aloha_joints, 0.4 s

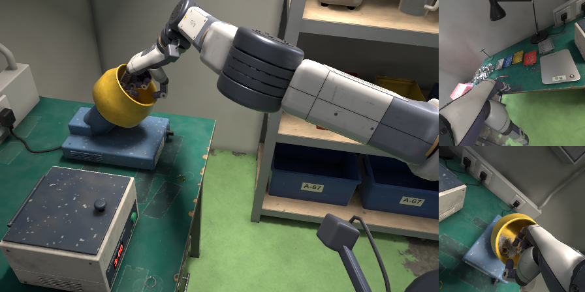R joints 108 28 100 71 105 66 102, 433 -755 166, 0 1 -100, 87 -49 0, 17, tips 17 24 106, 17 70 108, 7 43 74, -10 40 66, -21 39 59. L joints 105 13 -84 105 69 -96 90, 499 -53 260, 0 0 -100, -100 0 0, 96, tips 15 12 123, 21 -106 124, 4 -106 125, -13 -107 122, -28 -104 102. Torso joints 513. Base. Camera 583 -16 672, -33 -68 -66, -92 38 6
[1.824, 0.223, -1.462, 1.829, 1.204, -1.682, 1.564, 1.00, 0.015, 0.012, 0.123, 0.021, -0.106, 0.124, 0.004, -0.106, 0.125, -0.013, -0.107, 0.122, -0.028, -0.104, 0.102, 1.892, 0.491, 1.751, 1.244, 1.831, 1.154, 1.786, 0.18, 0.017, 0.024, 0.106, 0.017, 0.070, 0.108, 0.007, 0.043, 0.074, -0.010, 0.040, 0.066, -0.021, 0.039, 0.059, 0.513, 0.000, 0.000, 0.000]

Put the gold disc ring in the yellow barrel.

[1.825, 0.225, -1.461, 1.832, 1.205, -1.683, 1.565, 1.00, 0.015, 0.012, 0.123, 0.021, -0.106, 0.124, 0.004, -0.106, 0.125, -0.013, -0.107, 0.122, -0.028, -0.104, 0.102, 1.936, 0.458, 1.718, 1.332, 1.821, 1.188, 1.740, 0.18, 0.017, 0.025, 0.107, 0.017, 0.069, 0.108, 0.007, 0.044, 0.074, -0.010, 0.040, 0.066, -0.021, 0.039, 0.059, 0.513, 0.000, 0.000, 0.000]
